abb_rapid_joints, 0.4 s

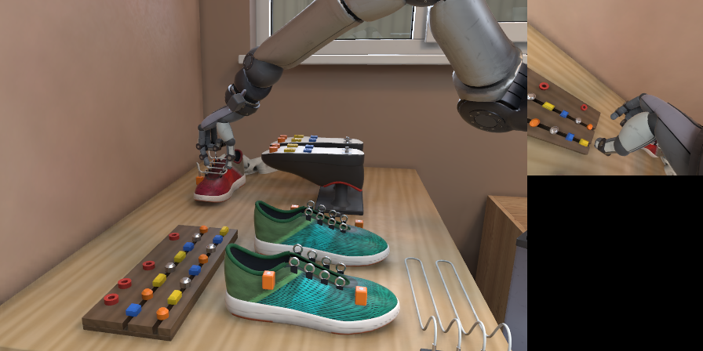R joints 130 0 -65 105 70 -26 -28, 370 -540 186, 0 0 -100, 30 -95 0, 25, tips 13 11 105, 13 62 105, 5 37 62, -9 34 56. Torso joints 743. Base. Camera 855 112 382, -66 -70 -27, -73 68 0
MoveAbsJ [130.4,0.4,-65.5,105.3,70.4,-26.2,-27.8], vmax, fine, tool0;
g_MoveTo 25.2;
Set_thumb [12.8,11.4,104.7];
Set_index [12.7,61.8,105.4];
Set_middle [5.0,36.6,62.4];
Set_ring [-8.5,34.1,55.8];
Set_torso [742.7];
Set_base [0.0,0.0,0.0];

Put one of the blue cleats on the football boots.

MoveAbsJ [107.2,-6.0,-75.1,98.9,62.8,-38.8,18.6], vmax, fine, tool0;
g_MoveTo 12.3;
Set_thumb [12.8,18.0,104.7];
Set_index [12.7,57.8,105.4];
Set_middle [6.0,36.6,62.3];
Set_ring [-8.5,34.1,54.8];
Set_base [0.1,0.2,0.0];
